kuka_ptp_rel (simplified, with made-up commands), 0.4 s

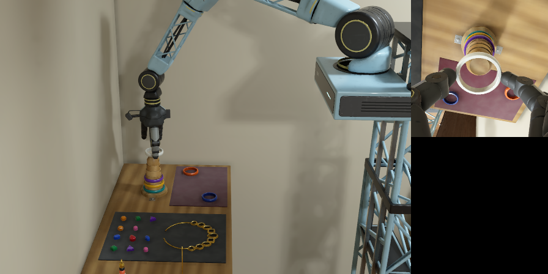R joints 34 70 12 82 -24 30 69, 726 -330 187, 0 -1 -100, 21 -98 1, 65, tips 0 -46 176, 30 112 167, 0 42 178, -30 103 173. Torso joints 896. Camera 472 1618 1059, 3 -92 -39, -100 -3 0

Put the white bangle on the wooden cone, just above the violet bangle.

PTP_REL {A1 -0.37, A2 0.31, A3 0.01, A4 -0.64, A5 0.10, A6 0.39, A7 0.06}
GRIP(50.0)
